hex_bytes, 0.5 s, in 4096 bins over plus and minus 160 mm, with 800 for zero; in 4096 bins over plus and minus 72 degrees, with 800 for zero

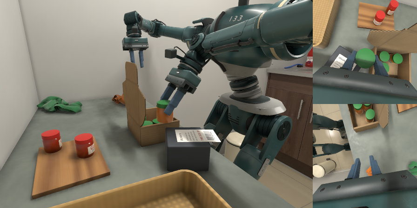R -87 76 873, 10 97 -23, -92 1 -39, 28. L 23 169 522, -54 82 -20, -35 0 94, 49. Base. Camera 313, 0 29 96, 100 1 0

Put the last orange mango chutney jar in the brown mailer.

800800800800800800BF06C5DC57C28287FF7D2A81800800800
